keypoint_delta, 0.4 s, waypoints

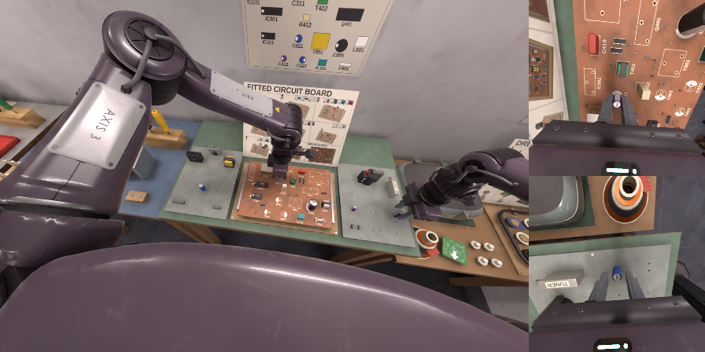R 481 597 215, 0 100 0, -15 -1 -99, 32. L 55 580 350, -1 100 0, -15 0 -99, 15. Base. Camera 634, 0 85 52, 100 0 0

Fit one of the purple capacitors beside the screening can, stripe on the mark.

R500512500500499500500499500 L500507500501500506499500493 B500500500
